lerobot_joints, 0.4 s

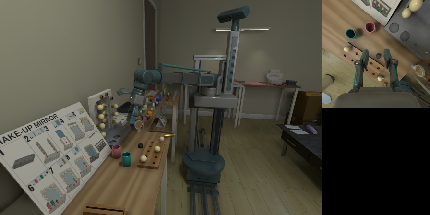R joints 30 97 187 191 -6 -78 23, 824 -471 175, 23 -25 -94, -79 -61 -3, 39. Torso joints 573. Base. Camera 1605 -189 492, -94 -15 -29, -16 99 1
{"j1.pos": 29.9, "j2.pos": 97.3, "j3.pos": 187.1, "j4.pos": 191.4, "j5.pos": -5.7, "j6.pos": -78.3, "j7.pos": 22.7, "grip.pos": 41, "t1.pos": 572.9, "forward.pos": 0.0, "left.pos": 0.0, "turn_left.pos": 0.0}

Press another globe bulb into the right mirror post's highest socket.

{"j1.pos": 25.5, "j2.pos": 92.2, "j3.pos": 148.9, "j4.pos": 153.1, "j5.pos": 2.0, "j6.pos": -67.1, "j7.pos": -1.2, "grip.pos": 41, "t1.pos": 572.9, "forward.pos": 0.0, "left.pos": 0.0, "turn_left.pos": 0.0}
